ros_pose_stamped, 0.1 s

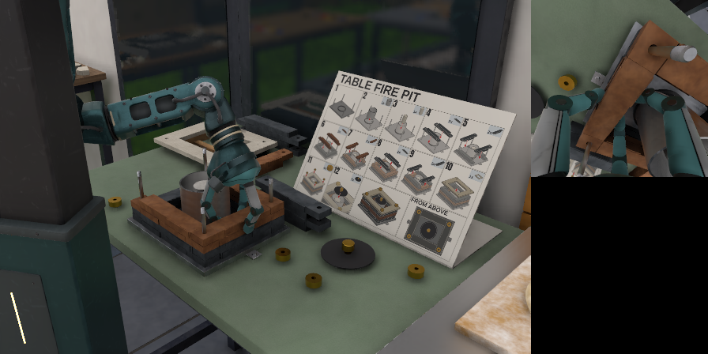R 143 -263 62, 0 0 -100, 55 84 0, 43, tips 0 -33 152, 24 14 151, -24 14 152. Base. Camera -743 -545 603, 87 22 -44, 24 -97 -2
pose: {position: {x: 0.1432, y: -0.2627, z: 0.0615}, orientation: {x: 0.286, y: 0.958, z: -0.001, w: 0.001}}
gripper: {position: 0.0426}
thumb: {thumb_x: 0.0000, thumb_y: -0.0334, thumb_z: 0.1524}
index: {index_x: 0.0242, index_y: 0.0139, index_z: 0.1512}
middle: {middle_x: -0.0238, middle_y: 0.0138, middle_z: 0.1516}
base: {forward: 0.0000, left: 0.0000, turn_left: 0.000}

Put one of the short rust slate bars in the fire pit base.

pose: {position: {x: 0.1425, y: -0.2638, z: 0.0610}, orientation: {x: 0.287, y: 0.958, z: -0.002, w: 0.001}}
gripper: {position: 0.0440}
thumb: {thumb_x: 0.0000, thumb_y: -0.0346, thumb_z: 0.1524}
index: {index_x: 0.0253, index_y: 0.0145, index_z: 0.1513}
middle: {middle_x: -0.0249, middle_y: 0.0143, middle_z: 0.1517}
